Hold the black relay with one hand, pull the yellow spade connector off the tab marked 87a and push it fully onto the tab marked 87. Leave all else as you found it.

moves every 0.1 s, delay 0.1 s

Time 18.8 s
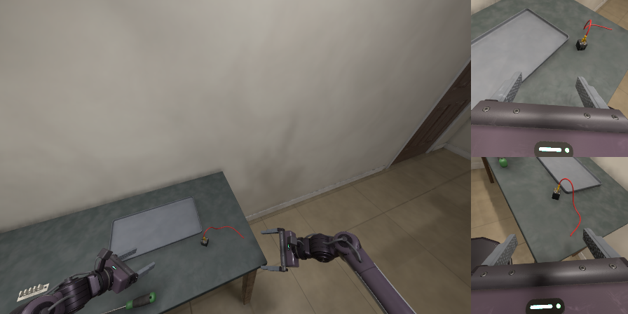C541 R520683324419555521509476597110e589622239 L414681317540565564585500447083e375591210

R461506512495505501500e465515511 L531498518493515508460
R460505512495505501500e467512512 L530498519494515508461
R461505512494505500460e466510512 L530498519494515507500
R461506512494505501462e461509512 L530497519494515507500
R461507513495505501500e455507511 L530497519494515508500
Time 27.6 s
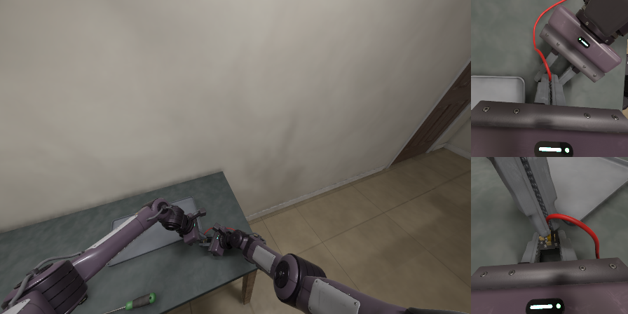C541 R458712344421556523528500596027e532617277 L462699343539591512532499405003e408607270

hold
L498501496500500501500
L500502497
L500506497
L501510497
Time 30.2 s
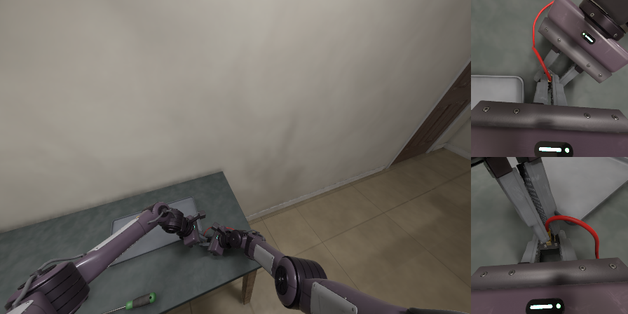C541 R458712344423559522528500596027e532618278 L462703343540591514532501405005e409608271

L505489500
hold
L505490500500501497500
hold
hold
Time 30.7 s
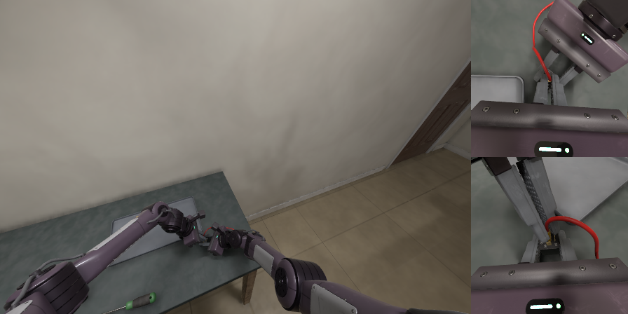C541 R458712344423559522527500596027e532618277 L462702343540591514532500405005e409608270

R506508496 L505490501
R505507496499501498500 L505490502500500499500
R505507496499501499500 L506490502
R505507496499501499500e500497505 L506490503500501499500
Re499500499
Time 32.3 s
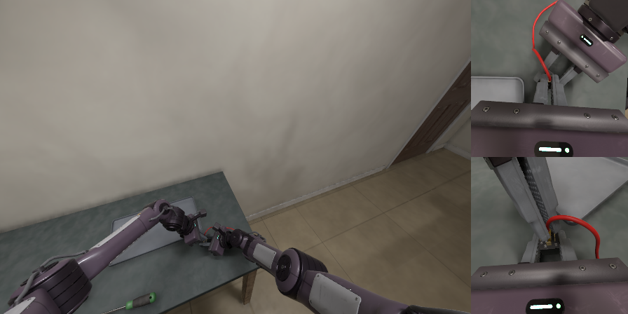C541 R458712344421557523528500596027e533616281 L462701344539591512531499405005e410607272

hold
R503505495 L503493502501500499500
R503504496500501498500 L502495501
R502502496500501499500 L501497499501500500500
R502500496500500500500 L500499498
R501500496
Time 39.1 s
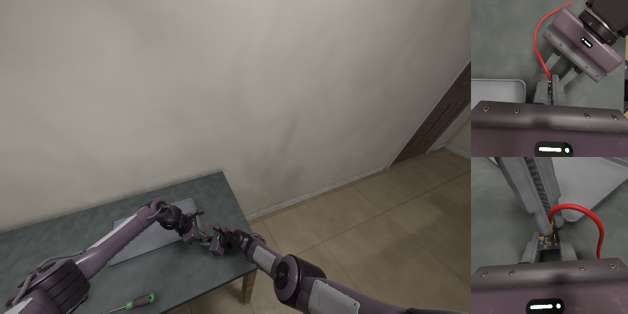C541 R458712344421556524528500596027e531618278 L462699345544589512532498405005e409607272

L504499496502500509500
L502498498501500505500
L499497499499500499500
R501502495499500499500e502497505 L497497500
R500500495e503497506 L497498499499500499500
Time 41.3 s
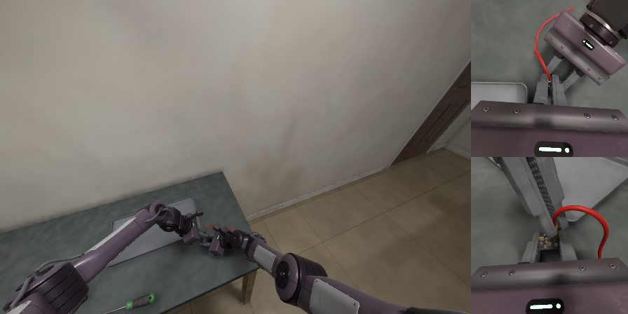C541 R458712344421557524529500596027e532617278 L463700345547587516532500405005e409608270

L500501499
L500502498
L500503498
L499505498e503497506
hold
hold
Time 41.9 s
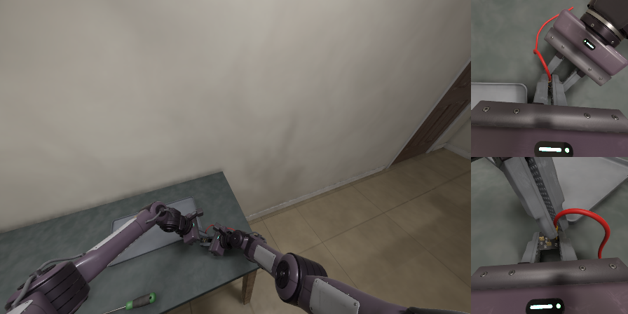C541 R459712344421557524529500596027e532617278 L464701346548586516531500405005e409607271

hold
L497507496499500502500
L496510495
L495513494499500503500
L494516493
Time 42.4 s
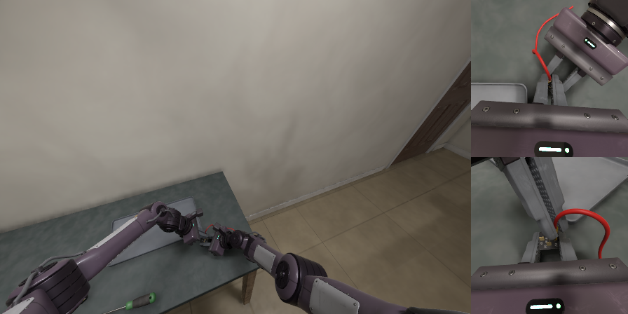C541 R458712344421557524529500596027e532617278 L463702346548586516531500405005e409607271

L495516493e507499506
L495517493498499504500e507498507
L495518492498500506500
L496518492499500507500
L494518492498499502500
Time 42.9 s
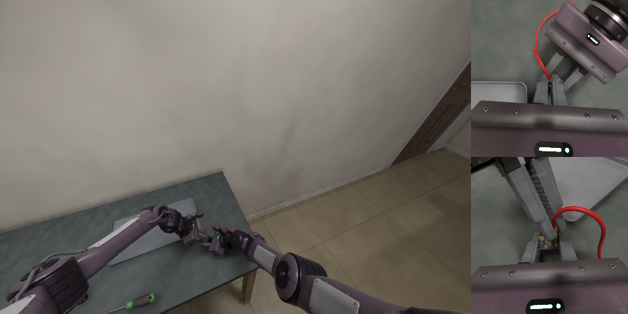C541 R458712345421557524529500596027e532617279 L463703346546587516531502405005e409606273

L492517493496499497500
L493517493497500500500e510499507
L495516493499499506500e504498506
L497512494
L499508495498499504500
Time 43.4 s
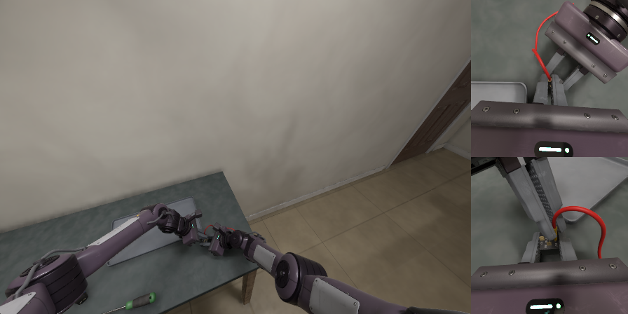C541 R458712345421557524529500596027e532617279 L463703346548586516531501405005e408604274

L501503497499500502500
L503499498499500500500e503496506
L504497499
L504495500
hold
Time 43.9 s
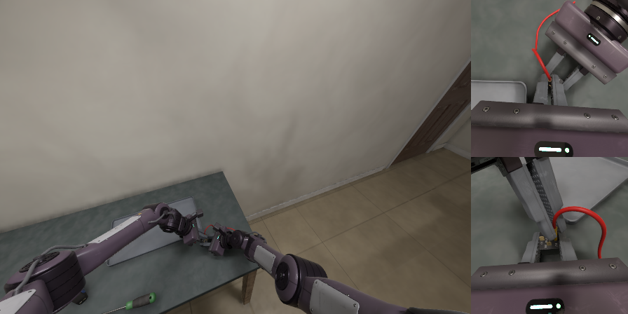C541 R458712344421557524529500596027e532618278 L463703345546587515532500405005e408603274

hold
L503499498500500503500
L502504497500500508500
L502507496500500508500
L501509495500500506500
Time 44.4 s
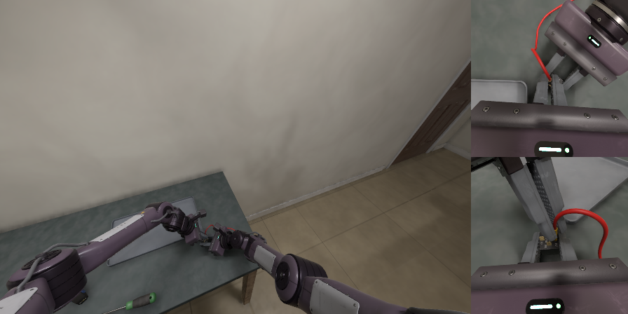C541 R459712344421557524529500596027e533618278 L463703345540591516532502405005e409603275

L500510495499500504500
L499510495
L496510496498501498500
L494510497497500495500
L494509497498499497500
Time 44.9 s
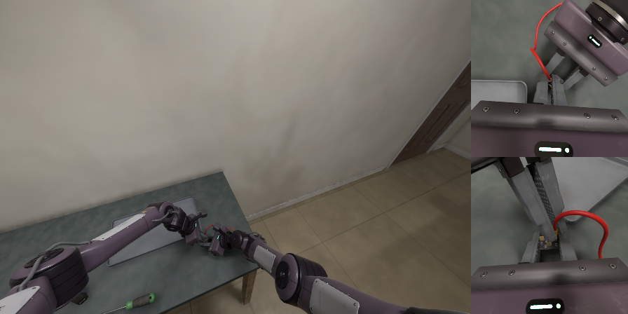C541 R458712344421557524529500596027e532617279 L463703346541590514531501405005e409602276

R500500495500499500500
L498509496500500505500
L500510495500500508500
L499510495
L498511495
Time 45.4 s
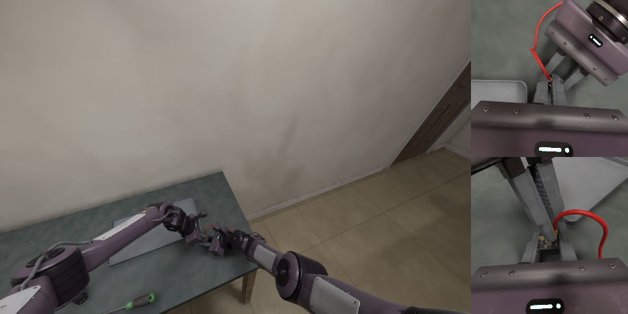C541 R458712344421556524529500596027e533617279 L463704346538591515531502405005e410602276

L496512494
L495514494
L494515494
L494514494498499502500
L496511495
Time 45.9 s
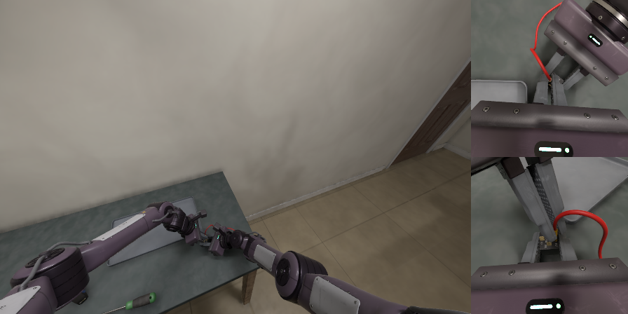C541 R458712345421557524529500596027e532617280 L463704346540590515531502405005e409602276

L498506497499499502500
L500502498500500501500
L501498499500500500500
L502496499
L502495500
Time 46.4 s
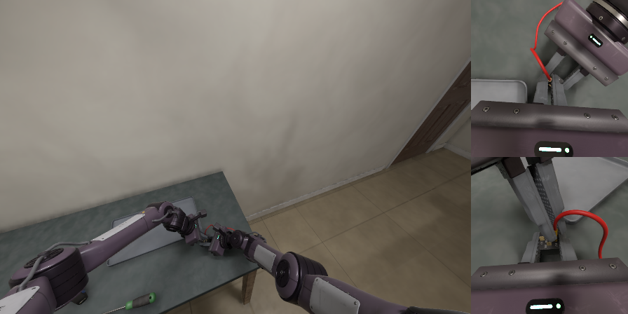C541 R458712344421556524528500596027e532617279 L463703345539591515532502405005e409602276

hold
hold
R502499496e500501499 L502498499
R502497496499500499519e501502497 L502500499500500499517
Re501501499 L501500498
hold
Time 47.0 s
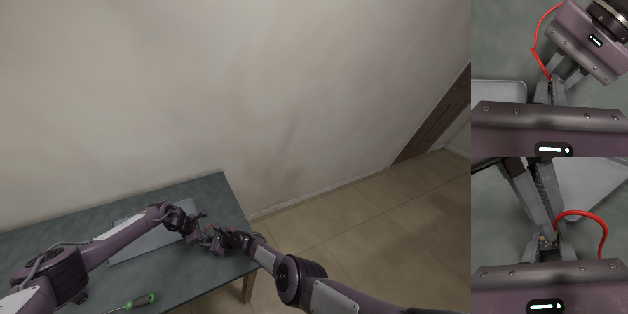C541 R459712344421557523528500596027e533618277 L463703345540591514532501405005e410602276

hold
R501497498
hold
R503497498e502499503
R509497502501501499500e506502500 L498498498
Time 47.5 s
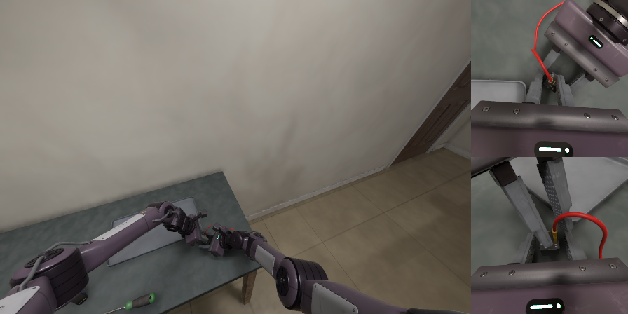C541 R459712343421557523528500596046e533618277 L463704345540591514532501405022e409602275

R508494499501501500500e511505497 L496495497
R503492492500499501500e510506493 L495494497
R503493490499499501500 L495494497
R510489493 L490489495
R519483493 L483482492
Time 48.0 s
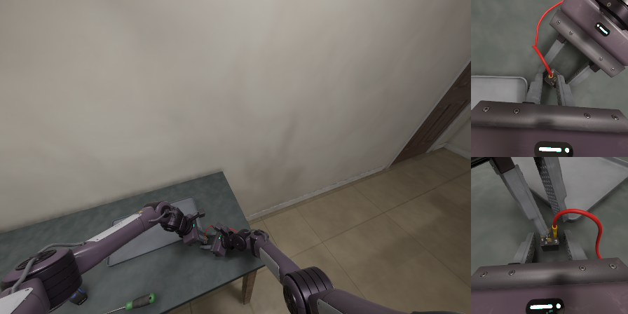C541 R461710342421557523528500596046e537622272 L461702344540591514532501405022e406602274

R523479492 L480477491
R522476493 L479475491
R519476494 L480476492
R516478495 L482479493
R513482496 L486483494
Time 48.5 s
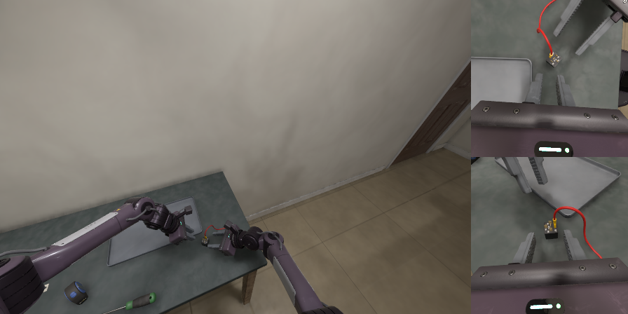C541 R471699339422558523528500596046e543629256 L450690341540591515532501405022e394596269

R509486497 L491488495
R506491498 L495492497
hold
hold
hold
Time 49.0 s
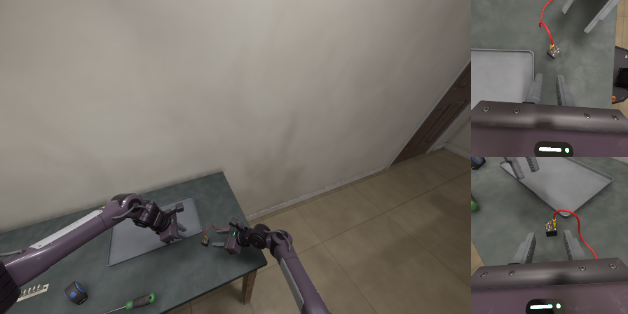C541 R476693338422557523528500596046e545631251 L445684339540591515532501405022e389593266

hold
R500499499
hold
R500499499
hold
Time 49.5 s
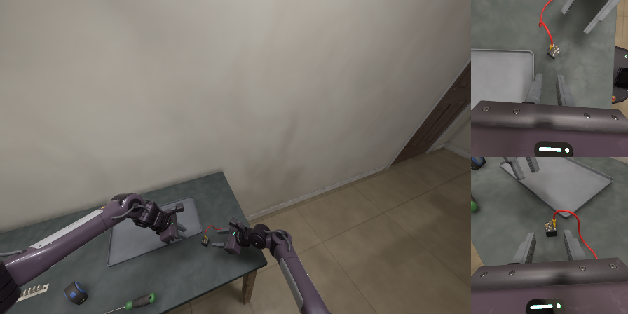C541 R475693338421557523528500596046e545630251 L445684339540591514532501405022e389593266

hold
hold
hold
hold
hold
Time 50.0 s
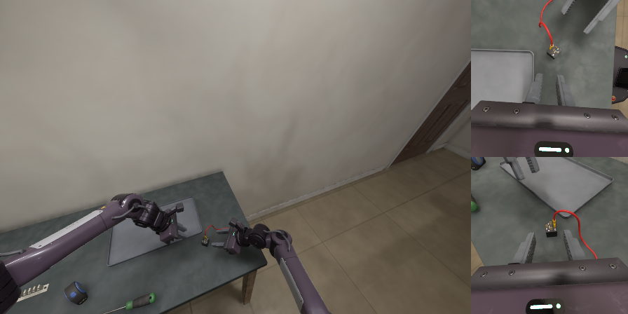C541 R475693338421557523528500596046e545631251 L445684339540591514532501405022e389593266

done
